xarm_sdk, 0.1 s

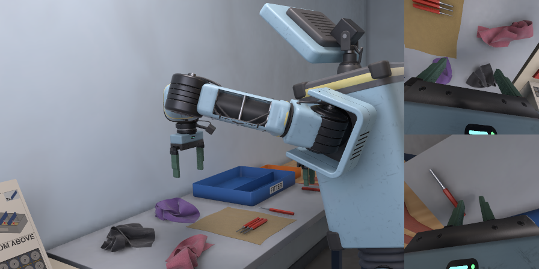R 370 -455 53, 0 0 -100, 15 99 0, 34. L 491 197 231, 0 0 -100, 0 100 0, 110. Base. Camera -379 1241 534, 61 -78 -14, -79 -61 -5
right.set_servo_cartesian([370.3, -455.1, 53.5, -179.8, -0.1, 171.4])
right.set_gripper_position(262)
left.set_servo_cartesian([491.4, 197.2, 231.0, -180.0, 0.0, -179.9])
left.set_gripper_position(850)
base.move(0.0, 0.0, 0.0)

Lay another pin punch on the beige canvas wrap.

right.set_servo_cartesian([369.7, -480.4, 53.0, -179.9, -0.1, 178.4])
left.set_servo_cartesian([491.5, 197.4, 231.2, -180.0, 0.0, -179.9])
base.move(-0.2, -0.1, 0.0)
